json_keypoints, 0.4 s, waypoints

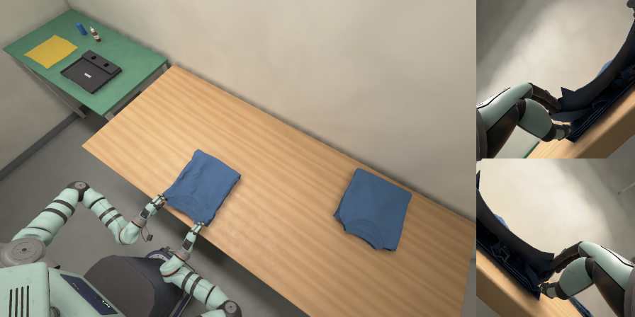R 480 -121 46, 80 -1 -60, 60 0 80, 30, tips 13 18 105, 18 60 105, 3 61 105. L 477 99 46, 80 -1 -60, -60 1 -80, 30, tips 13 -18 105, 18 -60 106, 4 -61 105. Base. Camera 458 -328 1048, 36 23 -90, 55 -84 1
{"right": {"points": [383.7, -119.8, 117.6, 464.9, -120.5, 25.8, 494.6, -120.6, 65.6], "thumb": [12.9, 18.3, 104.7], "index": [17.5, 60.1, 105.3], "middle": [3.4, 61.0, 105.2]}, "left": {"points": [381.4, 100.5, 117.9, 462.3, 99.6, 25.8, 492.3, 99.3, 65.8], "thumb": [12.9, -18.0, 104.6], "index": [17.8, -60.4, 105.5], "middle": [3.8, -60.9, 104.8]}, "base": [0.0, 0.0, 0.000]}

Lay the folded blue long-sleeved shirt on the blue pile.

{"right": {"points": [356.1, -118.9, 138.3, 437.2, -119.6, 46.4, 467.2, -119.6, 86.5], "thumb": [13.0, 18.3, 104.8], "index": [18.2, 60.8, 105.4], "middle": [3.5, 60.8, 105.2]}, "left": {"points": [353.6, 99.9, 138.6, 434.7, 99.0, 46.7, 464.5, 98.7, 86.5], "thumb": [12.7, -17.4, 104.3], "index": [17.4, -60.1, 105.1], "middle": [3.8, -61.3, 105.4]}, "base": [0.1, 0.1, 0.000]}
